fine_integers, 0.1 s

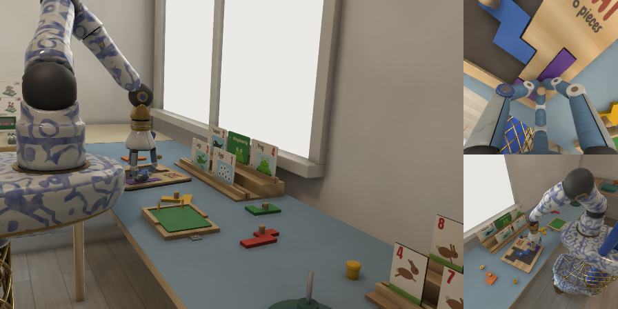R 362 234 770, 0 1 -100, 23 -97 -1, 8, tips 0 -11 145, 11 6 145, -12 6 145. Base. Camera -139 -970 1127, 56 80 -21, 82 -56 6
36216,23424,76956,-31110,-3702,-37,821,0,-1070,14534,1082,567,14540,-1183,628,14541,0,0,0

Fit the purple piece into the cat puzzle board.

36219,23435,77049,-31107,-3703,-25,1056,0,-1170,14534,1233,635,14571,-1314,698,14562,6,-1,0
